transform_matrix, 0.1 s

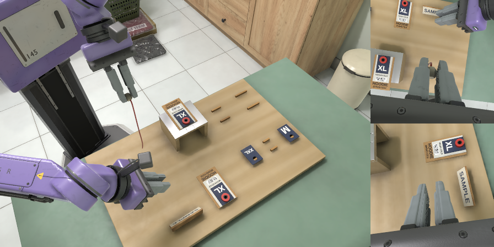R 671 -110 974, 22 61 -76, 94 -34 0, 13. L 535 -40 1132, 46 -17 -87, -36 -93 0, 15. Camera 906 -266 1568, -40 44 -80, 78 63 -5
right matrix: 0.265 0.939 0.220 0.671 0.716 -0.345 0.607 -0.110 0.646 -0.004 -0.764 0.974; gripper: 0.013
left matrix: 0.816 -0.357 0.455 0.535 -0.312 -0.934 -0.174 -0.040 0.487 0.000 -0.873 1.132; gripper: 0.015

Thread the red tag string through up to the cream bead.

right matrix: 0.265 0.939 0.220 0.671 0.716 -0.344 0.607 -0.110 0.645 -0.004 -0.764 0.974
left matrix: 0.859 -0.353 0.371 0.552 -0.324 -0.936 -0.141 0.003 0.396 0.001 -0.918 1.159; gripper: 0.008
